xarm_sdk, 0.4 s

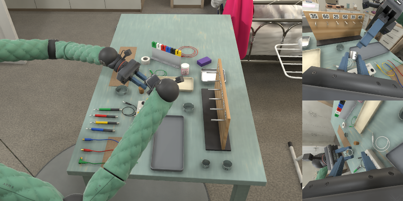R 854 -26 160, -7 83 -56, 48 -46 -74, 52. L 839 26 140, 65 -65 -39, -73 -67 -9, 24. Base. Camera 639 -993 978, 16 73 -67, 97 -24 -4
right.set_servo_cartesian([854.1, -25.5, 160.5, -127.0, -21.3, 20.2])
right.set_gripper_position(402)
left.set_servo_cartesian([839.4, 26.1, 139.6, -166.3, -66.5, -60.1])
left.set_gripper_position(186)
base.move(0.0, 0.0, 0.0)

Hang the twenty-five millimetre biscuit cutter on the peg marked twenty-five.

right.set_servo_cartesian([875.7, -104.6, 145.9, -138.1, -20.6, 13.9])
left.set_servo_cartesian([881.6, 7.1, 138.7, -175.3, -58.7, -45.6])
left.set_gripper_position(115)
